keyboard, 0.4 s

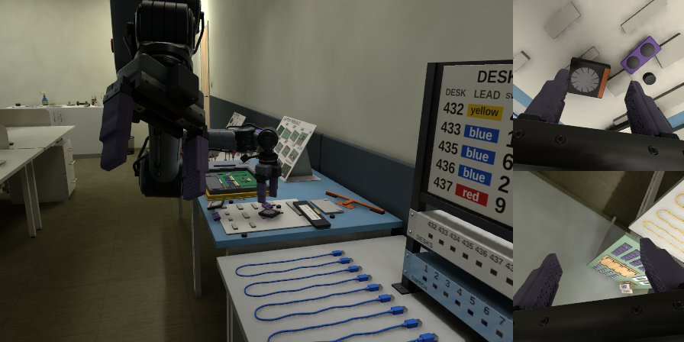R -102 100 380, 8 74 -67, 61 49 62, 94. L 43 417 1260, 0 100 0, 53 -1 85, 68. Base. Camera 490, 0 25 97, 100 -1 0

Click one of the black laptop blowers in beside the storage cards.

L> d6 f7 s17 e1
